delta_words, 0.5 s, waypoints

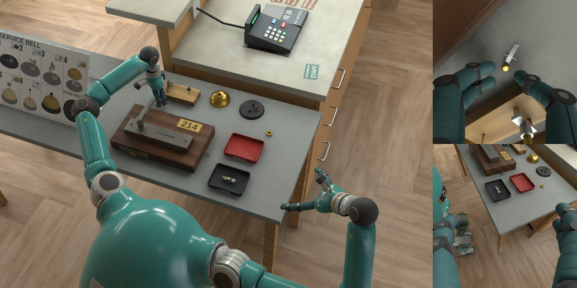R 188 1249 807, -52 56 65, 73 -11 67, 126, tips 0 -75 146, 12 74 147, -12 74 147. L -301 1495 1408, 0 100 1, -43 0 90, 23, tips 0 21 145, 12 -20 146, -12 -20 146. Base. Camera 1520, -4 79 62, 100 5 0

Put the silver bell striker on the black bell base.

L down 6 open 1t500501500i500499500m500499500 B500500500
